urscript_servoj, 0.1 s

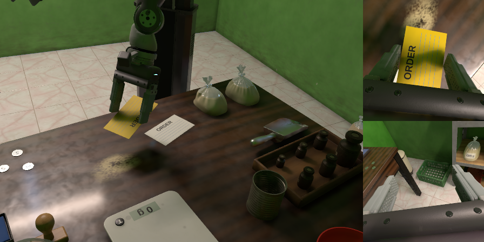R joints 91 34 61 122 -69 -79 148, 262 -342 224, 91 -18 -37, -23 -97 -8, 94. L joints 0 45 42 70 106 4 64, 555 171 101, 39 -6 -92, -20 -98 -2, 76. Torso joints 788. Camera 1174 483 568, -79 -23 -58, -32 95 6
servoj([1.5915, 0.5958, 1.0559, 2.1260, -1.2077, -1.3719, 2.5903]) # right
rq_move(0) # right
servoj([-0.0068, 0.7906, 0.7415, 1.2223, 1.8492, 0.0640, 1.1113]) # left
rq_move(49) # left
set_torso([0.788])

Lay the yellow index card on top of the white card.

servoj([1.5914, 0.5949, 1.0566, 2.1270, -1.2069, -1.3723, 2.5891]) # right
servoj([0.1152, 0.5820, 1.1681, 1.0119, 1.8361, 0.1875, 0.8950]) # left
rq_move(52) # left
